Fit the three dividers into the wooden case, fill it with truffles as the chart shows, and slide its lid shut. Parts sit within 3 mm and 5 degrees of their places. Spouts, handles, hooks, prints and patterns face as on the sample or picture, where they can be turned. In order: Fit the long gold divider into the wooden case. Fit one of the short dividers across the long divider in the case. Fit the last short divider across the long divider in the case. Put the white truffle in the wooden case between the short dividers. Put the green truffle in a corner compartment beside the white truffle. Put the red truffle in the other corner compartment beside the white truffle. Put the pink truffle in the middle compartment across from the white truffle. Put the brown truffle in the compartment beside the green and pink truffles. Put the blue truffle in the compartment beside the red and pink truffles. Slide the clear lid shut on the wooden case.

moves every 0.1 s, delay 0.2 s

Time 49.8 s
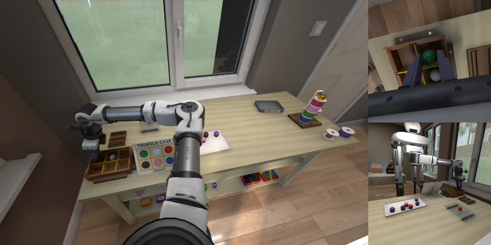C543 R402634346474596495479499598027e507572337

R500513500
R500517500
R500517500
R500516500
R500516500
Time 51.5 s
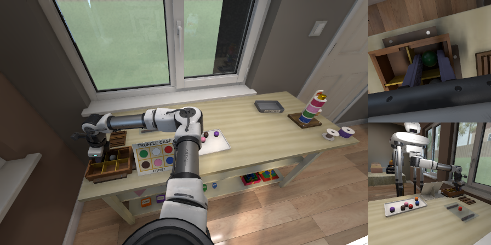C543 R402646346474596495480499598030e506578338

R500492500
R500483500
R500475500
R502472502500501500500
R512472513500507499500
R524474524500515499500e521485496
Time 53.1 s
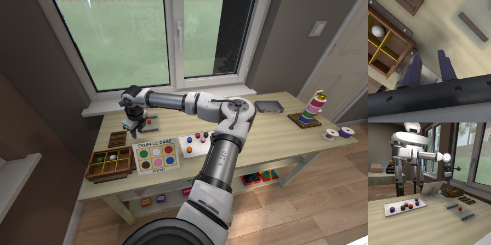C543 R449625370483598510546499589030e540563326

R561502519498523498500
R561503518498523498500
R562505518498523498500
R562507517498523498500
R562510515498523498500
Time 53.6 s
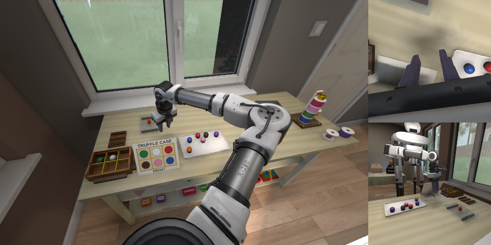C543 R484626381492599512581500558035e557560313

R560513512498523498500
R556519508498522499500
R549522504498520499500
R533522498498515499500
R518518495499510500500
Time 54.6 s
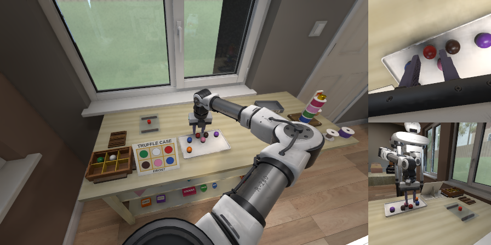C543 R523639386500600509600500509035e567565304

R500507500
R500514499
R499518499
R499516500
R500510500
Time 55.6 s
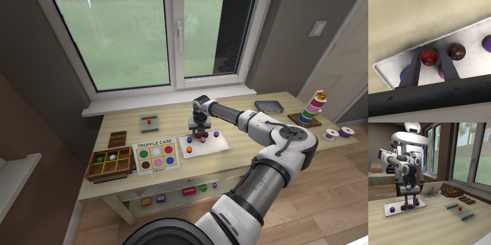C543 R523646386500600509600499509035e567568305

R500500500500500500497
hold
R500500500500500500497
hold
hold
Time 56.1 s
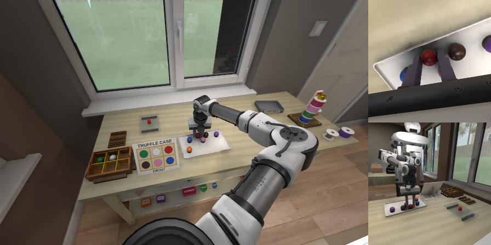C543 R523646386500600509600500509029e567568305

hold
hold
R500490500
R497481501500499500500
R482477503499491500500
R465478503498481499500
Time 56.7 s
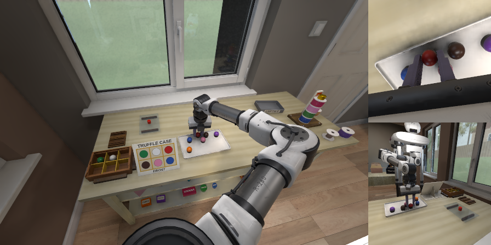C543 R522643386500600509600500509027e567566305

R450481498498475499500
R443484491498472499500e481496518
R441486486498471500500e479497519
R441488483498471499500e478498519
R441489482499472499500e475497520
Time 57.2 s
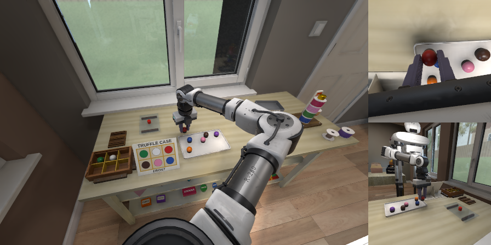C543 R497633384498600505586499550027e558563314

R441491480498472499500
R442492479498472499500
R442494477499471498500
R443495477499471498500
R443496476499471499500
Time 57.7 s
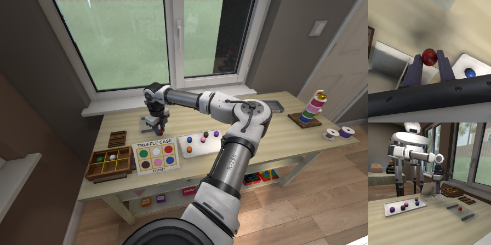C543 R469628374499600501554499584027e546561322

R444499474499472499500
R445502473500472498500
R449507471500473498500
R457511471500475498500
R473514476500481499500
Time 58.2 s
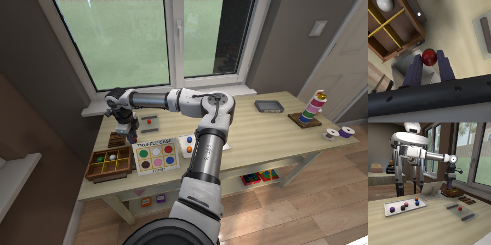C543 R437628359503600501500499600027e522561333

R487514484500487500500
R497509492
R499503497500498500500
hold
hold
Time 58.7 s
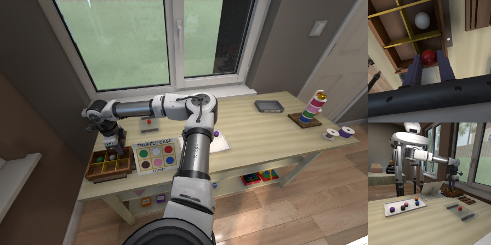C543 R430634352504600502480499598027e515564335

R501506501499500502500
R501513501499500504500
R501517500
R500518499
R500517499
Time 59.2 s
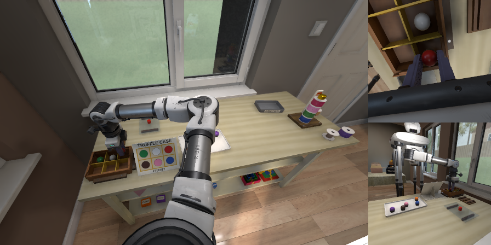C543 R430637352501600501479499598027e517566335

R500516500
R500512501
R500509500
hold
hold
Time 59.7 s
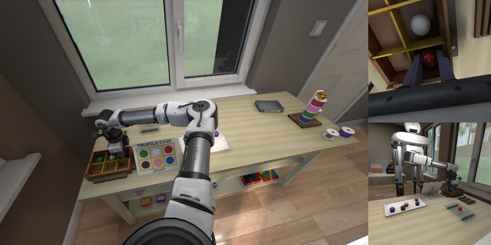C543 R430645352501600501479499598027e517570336

hold
R500500500500500500503
hold
hold
hold
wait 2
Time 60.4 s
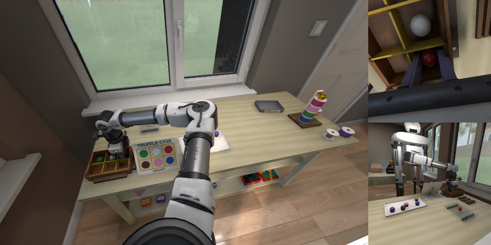C543 R430646352501600501479499598030e517571336

R500492500
R500483500
R500475500
R502472502500502500500
R510468511499510502500
R522466520499519505500
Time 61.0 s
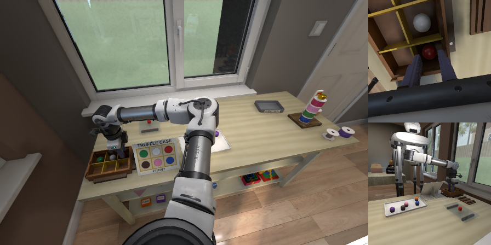C543 R430638352501600501479499598030e517567335

R538471525500526506500
R551479526500529507500
R558486524501529507500
R561491522502529506500
R562495521502529506500e551503468
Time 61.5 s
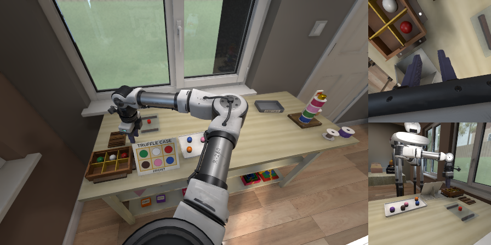C543 R448624363491600502519500598030e533561329

R564498520503530506506
R565502519504530505500
R565504518504530505500
R565506516505529505500
R565508515505529504500
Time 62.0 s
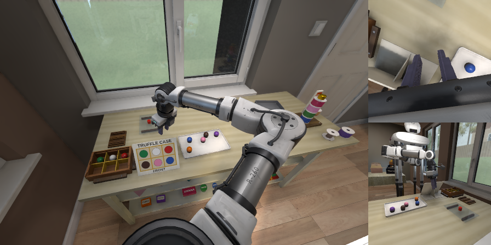C543 R481623373485598515567499574030e560562312

R565512513506529503500
R565516511506529502500
R561522506506529502500
R554526502506527501500
R536526497505520500500
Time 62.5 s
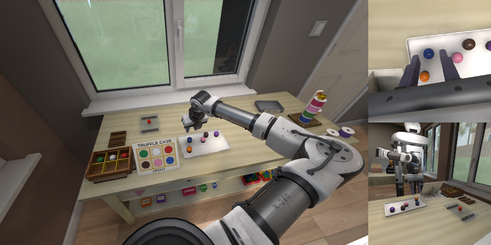C543 R519630380492594533597500524036e577565289

R519521495503513500500
R507512496502507500500
hold
hold
hold
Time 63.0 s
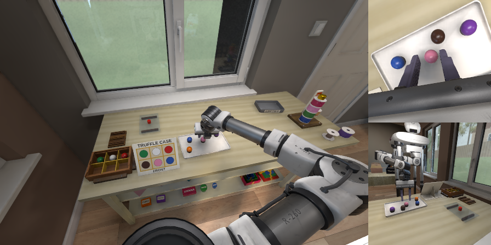C543 R529639378500592539600499502036e580569283

R500507500
R500515500
R500519500
R500516501
R500510500
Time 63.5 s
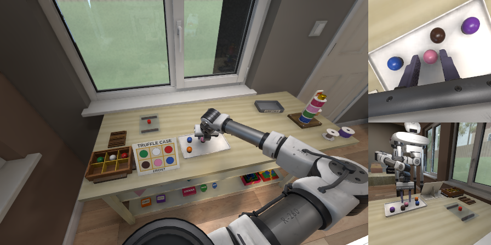C543 R529644379500592539600499502036e580572283

hold
hold
R500500500500500500497
R500500500500500500496
hold
R500500500500500500497
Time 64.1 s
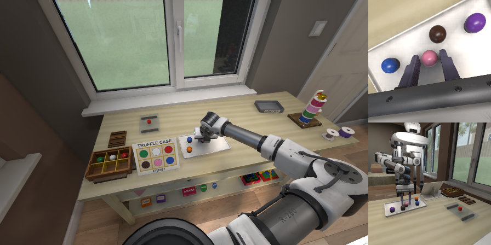C543 R529646379500592539600499502036e580573284

hold
R500500500500500500497
hold
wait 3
R500490500500500500497
R498480502499499500496
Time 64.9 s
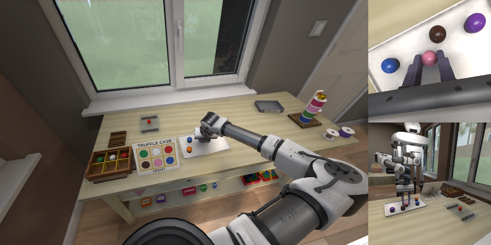C543 R529646379500592539600499502027e580573284

R487471508499499500508
R473467514499499500500
R457466511499498500500
R447468504498497500500
R441471496
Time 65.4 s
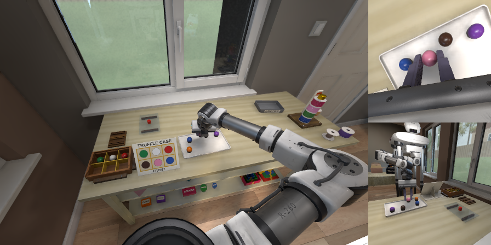C543 R524636382499592538600499503026e578567288

R439475490498498500500
R438479486498497500500
R438482484498497500500
R438485481498497500500
R439487479
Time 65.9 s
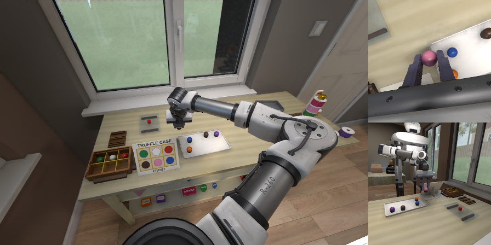C543 R493621379498594535600499508027e566558304

R439489477499498500500
R439492475498497500500
R439495473498497500500
R440498471498497500500
R441502469
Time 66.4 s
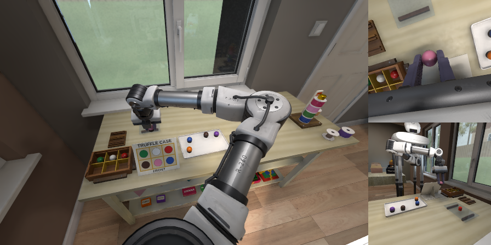C543 R461615368497594533599499512027e548552319

R443507467498498500500
R447514465498497500500
R452522463498497500500
R463532462498497500500
R476537465
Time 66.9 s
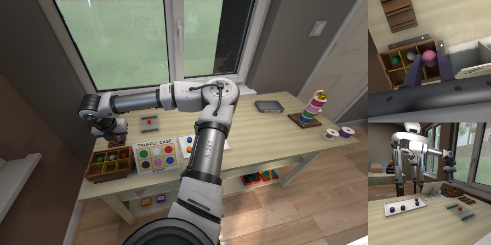C543 R428618350496595530598499517027e518551332

R489533474499498500500
R497524485
R501512493
R501504498
hold
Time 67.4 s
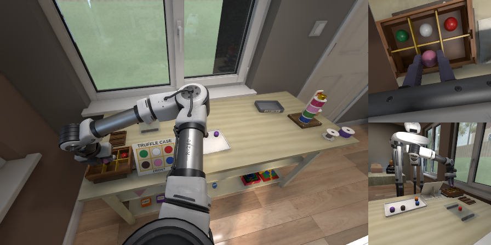C543 R419633337495596528598499520027e509557335

hold
R500506500
R500513500
R500517500
R500517500
R500517500
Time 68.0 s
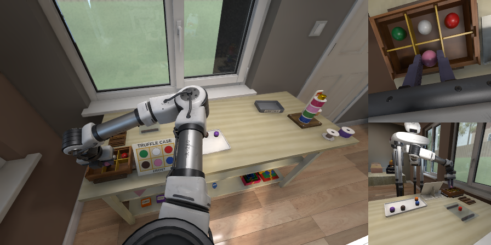C543 R419637336495596528598499520027e508559336

R500516500
R500512500
R500508500
R500504500
hold
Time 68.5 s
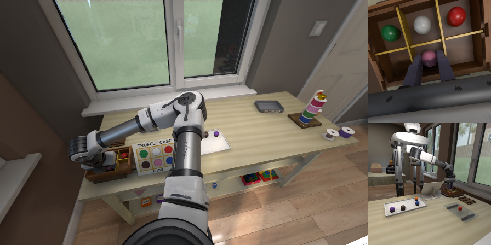C543 R419645336495596528598499521027e507564337

hold
hold
R500499501
hold
hold
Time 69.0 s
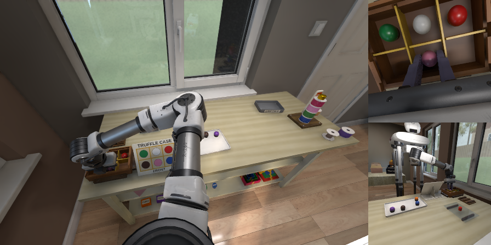C543 R419646336495596528598499521027e507564337

hold
R500500500500500500510
R500500500500500500503
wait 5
R500492500
R500483500
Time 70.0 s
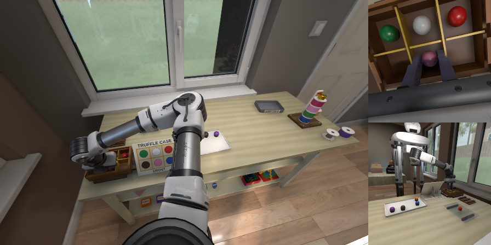C543 R419646337495596528598499520030e507564337

R500476500
R501473502
R503468514500501500500
R509466528501502501500
R523471539501503501500
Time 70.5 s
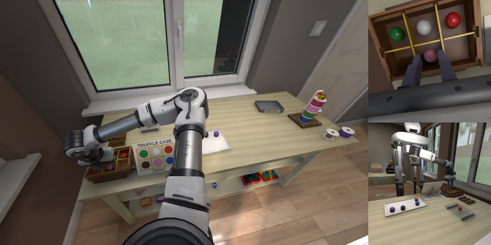C543 R419637337495596528598499521030e509559336

R538479543501502500500e542494489
R548486543502502500500e547498486
R553492539502503500500
R556497536502503500500
R557500534502503500500
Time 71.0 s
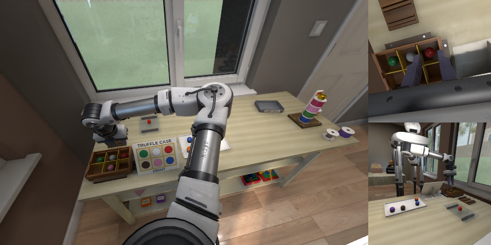C543 R434623355495595530599500517030e525554330

R558502531502503500500
R559504530502503500506
R560506529502503500500
R561508527502503500500
R561509525501503500500
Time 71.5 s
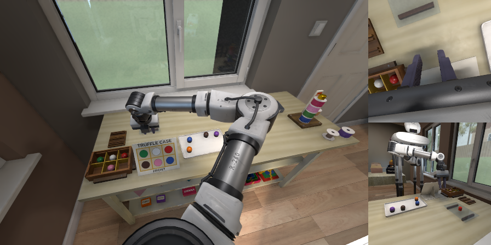C543 R464623372497594533599499512030e548555319

R561510524502503500500
R561511522502503500500
R562512520502503500500
R563513517
R562515514502502500500
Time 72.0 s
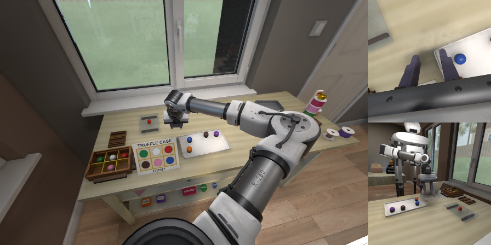C543 R496628385498593536600499506036e565560306

R560517507502503500500
R555517500502503499500
R540514493
R523510490501501500500
R509505492
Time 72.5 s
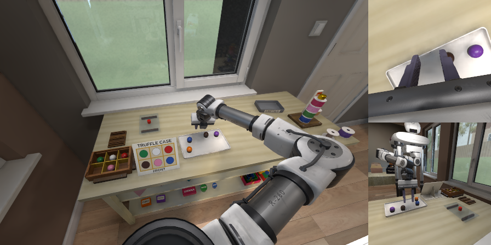C543 R530637390500592539600499501036e576567291

hold
R500500500
hold
R500501500
R500508500
R500515500
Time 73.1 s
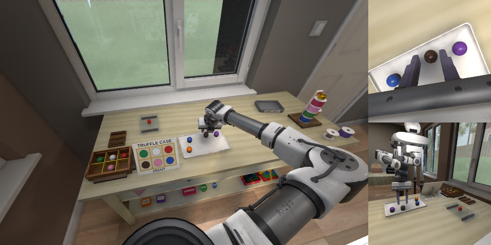C543 R534639388500592539600499501036e578568288

R500518500
R500516500
R500510500
hold
hold
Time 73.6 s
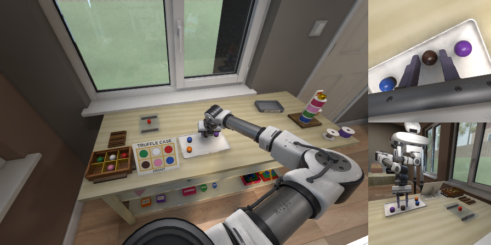C543 R534645388500592539600499501036e578571289

R499500500500500500497
hold
R500500500
R500500500500500500497
hold
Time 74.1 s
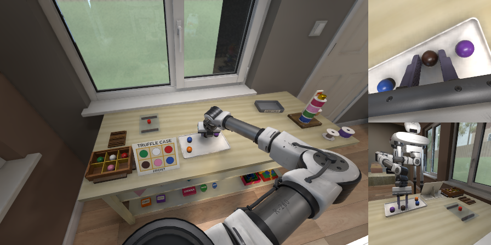C543 R534646388500592539600499501033e578572289

R500500500500500500497
hold
hold
R500500500500500500497
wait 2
R500490500
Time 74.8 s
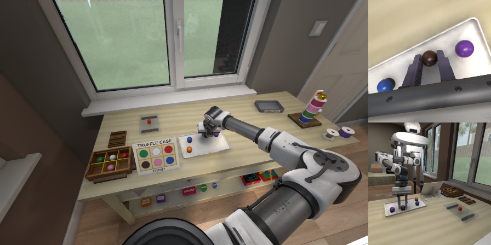C543 R534646388500592539600499501027e578572289

R498479501500499500500
R487470507500493500500
R473466512499486500500
R456467509498481500500
R444472501498479499500
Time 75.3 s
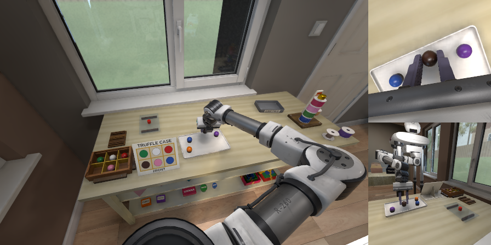C543 R529635390496592538599499511027e576567291

R438478492499479499500
R436483487499478500500
R436488483498478500500
R435491482498478500500
R436493479499478499500
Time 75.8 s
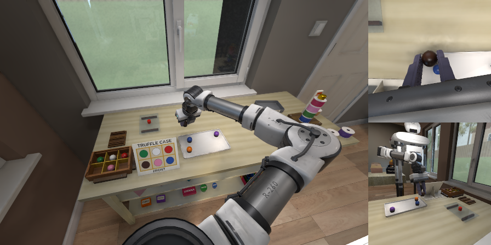C543 R497624387484593532588499548027e568562302

R437495477499478499500
R438497476499478499500
R438498474499478500500
R438499473499478499500
R439501472499478499500
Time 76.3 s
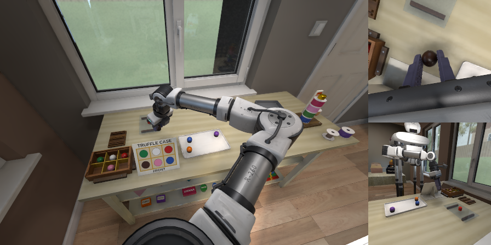C543 R467622376476594522565499576027e558561313

R440502470499478499500
R441504469499479499500
R442505468499479499500
R443507466499478499500
R445509464500478499500
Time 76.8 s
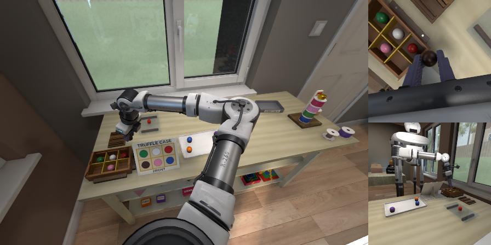C543 R435623361472595510530499595027e540562326

R448512461500478499500
R456516459500479499500
R465519460500481499500
R480517467500486499500
R492513477500490500500
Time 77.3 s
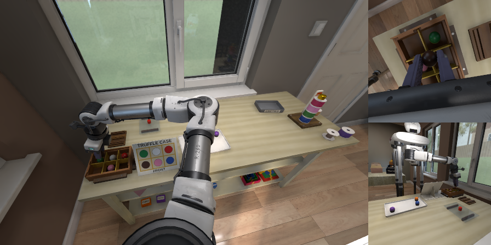C543 R409629341473596498491499600027e517566335

R499507489500495500500
R501502496
hold
R500500500
R500501500
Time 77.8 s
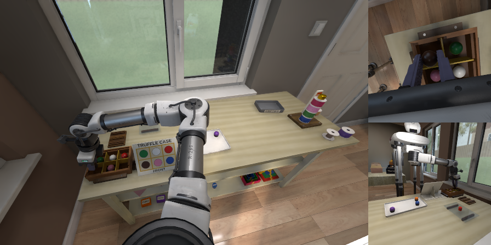C543 R405634333474596495479499598027e510569337

R500506501
R500512501
R500517500
R500518500
R500517500
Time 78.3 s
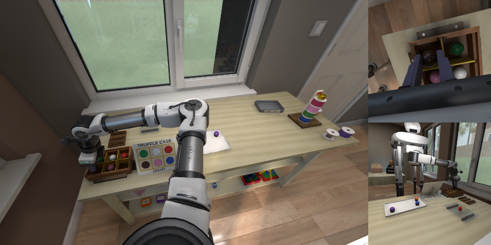C543 R405637333474596495479499598027e510570337

R500515500
R500512500
R500509500e500510501
Re500506500
hold
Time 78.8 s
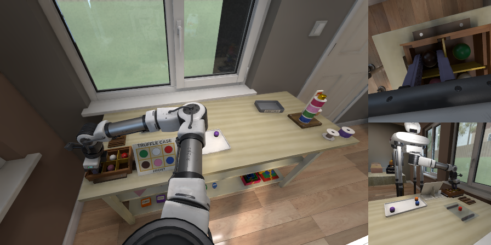C543 R405645333474596495479499598027e510574337

hold
hold
R500500500500500500503
hold
hold
hold
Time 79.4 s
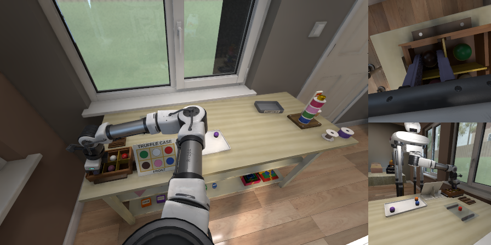C543 R405647333474596495479499598028e510577337

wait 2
R500492500
R500483500
R500475500
R501471503500501500500
R506471518500505499500
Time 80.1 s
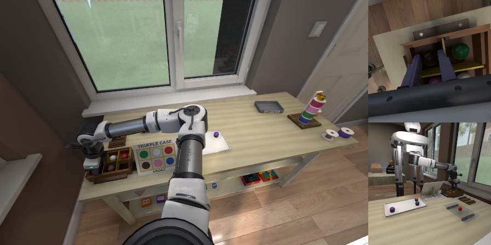C543 R405644333474596495479499598030e510575337

R513473535500509499500
R527477544500513498500
R542481544500515498500
R552484541500515498500
R556487538500515497500
